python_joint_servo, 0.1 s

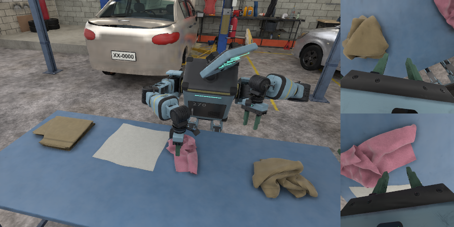R joints 135 17 -91 65 -82 96 -44, 630 -111 904, 0 1 -100, 100 5 0, 49. L joints 153 45 -89 102 106 -101 15, 509 222 1029, 16 0 -99, -69 -71 -11, 48. Torso joints 286. Base. Camera 1420 2 1588, -84 -17 -51, -21 98 2
right.servo_j([2.350, 0.296, -1.586, 1.135, -1.427, 1.671, -0.777])
right.gripper.move(0.049)
left.servo_j([2.664, 0.783, -1.558, 1.788, 1.855, -1.759, 0.255])
left.gripper.move(0.048)
torso.move(0.286)
base.move(0.000, 0.000, 0.000)

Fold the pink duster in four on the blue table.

right.servo_j([2.335, 0.259, -1.592, 1.067, -1.443, 1.664, -0.872])
